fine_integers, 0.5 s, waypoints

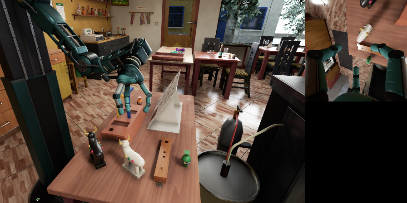R 585 -29 264, 26 -31 -91, 18 94 -27, 84, tips 0 -50 152, 44 25 152, -43 25 153. Base. Camera 906 -468 558, -42 79 -44, 88 48 3
58547,-2902,26396,2001,28167,-4352,8402,0,-5040,15243,4361,2518,15214,-4345,2509,15273,0,0,0

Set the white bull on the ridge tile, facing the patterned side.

59324,-3471,13182,1997,28164,-4343,8427,0,-5110,15245,4392,2532,15216,-4445,2609,15273,5,0,0
